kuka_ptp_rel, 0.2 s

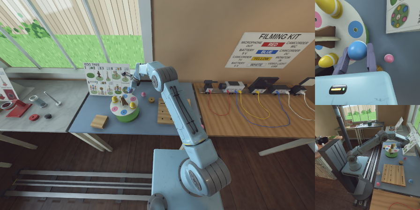R joints -27 61 5 59 18 63 78, 631 428 183, -10 54 -83, 99 9 -6, 40. Torso joints 577. Base. Head 2 53. Camera 15 187 777, 61 2 -80, 4 -100 0

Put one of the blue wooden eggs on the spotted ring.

PTP_REL {A1 -2.78, A2 3.59, A3 1.15, A4 -8.43, A5 -5.31, A6 7.18, A7 -5.45}
GRIP(30.3)
